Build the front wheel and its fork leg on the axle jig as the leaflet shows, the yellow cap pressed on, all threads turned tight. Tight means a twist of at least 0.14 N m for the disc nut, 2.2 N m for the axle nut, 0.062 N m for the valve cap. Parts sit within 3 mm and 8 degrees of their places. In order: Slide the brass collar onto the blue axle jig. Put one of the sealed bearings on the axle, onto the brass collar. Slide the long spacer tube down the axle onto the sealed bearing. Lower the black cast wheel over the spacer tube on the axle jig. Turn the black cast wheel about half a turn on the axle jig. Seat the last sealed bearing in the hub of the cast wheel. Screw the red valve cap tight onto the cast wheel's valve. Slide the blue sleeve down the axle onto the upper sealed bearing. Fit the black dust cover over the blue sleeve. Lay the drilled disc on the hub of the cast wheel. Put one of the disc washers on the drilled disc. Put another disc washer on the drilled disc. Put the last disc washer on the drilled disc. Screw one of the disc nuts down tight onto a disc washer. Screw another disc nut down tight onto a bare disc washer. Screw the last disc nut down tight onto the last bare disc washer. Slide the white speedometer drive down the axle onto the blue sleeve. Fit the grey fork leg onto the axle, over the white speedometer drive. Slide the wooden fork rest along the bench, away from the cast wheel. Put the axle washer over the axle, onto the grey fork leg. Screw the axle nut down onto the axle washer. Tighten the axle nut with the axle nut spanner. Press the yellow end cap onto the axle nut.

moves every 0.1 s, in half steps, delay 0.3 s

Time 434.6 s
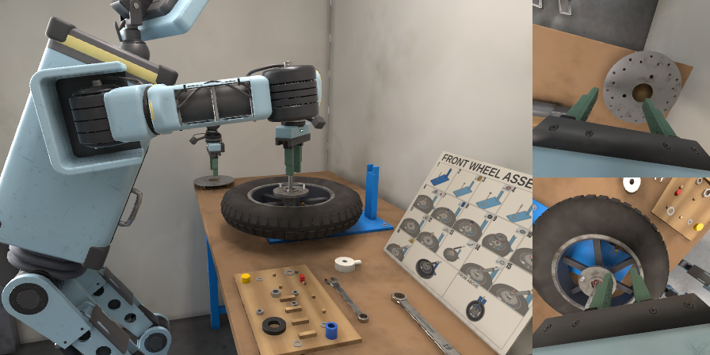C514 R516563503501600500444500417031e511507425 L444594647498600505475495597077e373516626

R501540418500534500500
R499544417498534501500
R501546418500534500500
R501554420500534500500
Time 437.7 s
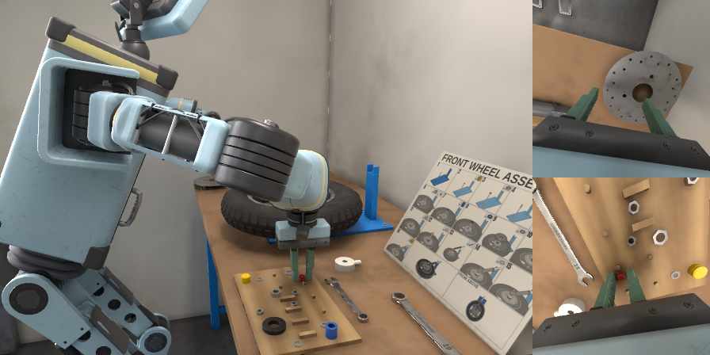C514 R518609447500600500401500486021e496527378 L444594647498600505475495597077e373516626

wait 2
R501488502
R501474506
R502456521500504500500
R504442541500506500500e520474525
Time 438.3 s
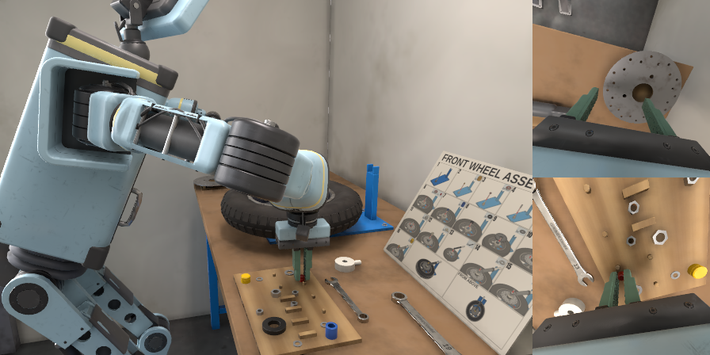C514 R518609447500600500401499485011e496527378 L444594647498600505475495597077e373516626

R507436560500508500500e530472543
R507436573500512500500e534476559
R507438578500512500500e533474562
R508438579500512500500e531476567
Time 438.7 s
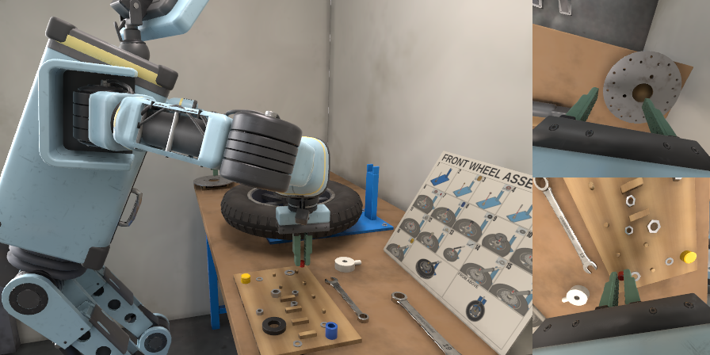C514 R518599452500600500401500488011e499523380 L444594647498600505475494597077e373516626

R508442579500512500500e528478569
R508446584500512500500
R509460588500514500500
R509474593500514500500
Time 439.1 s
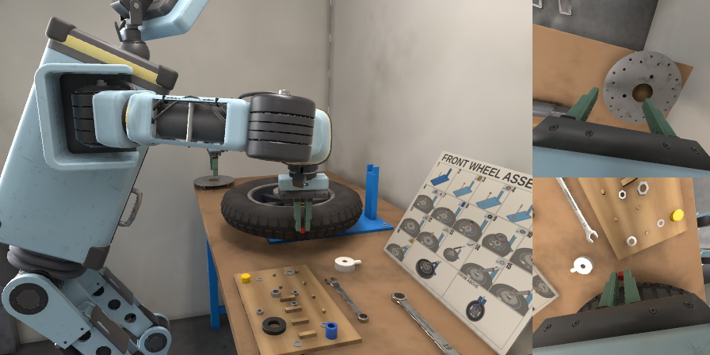C514 R520585469500600499400500497011e506518394 L444594647498600505475494597077e373516626

R511484594502514499500
R510492587502514499500e507494585
R505498565500510500500
R505498543500506500500
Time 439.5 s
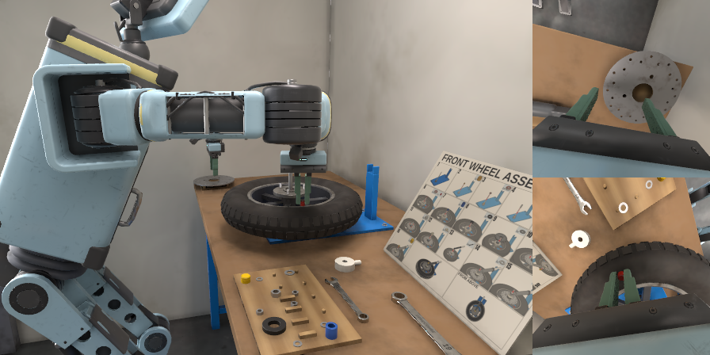C514 R521576488500600499400500507011e510514412 L444594647498600505475494597077e373516626

R503500519
hold
R500500500
hold
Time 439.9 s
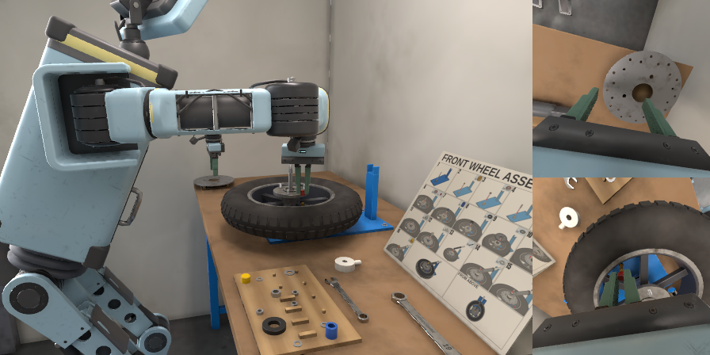C514 R523575503500600499401500515011e511514427 L444594647498600505475495597077e373515626

hold
hold
hold
R500504500
R500510500
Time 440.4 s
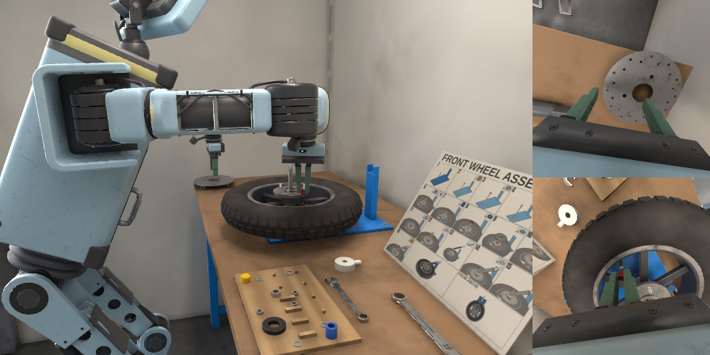C514 R523575504500600499401500515011e511514428 L444594647498600505475495597077e373515626

R499518498502500499500
R499522498
R499520498
R500516500
R500514500
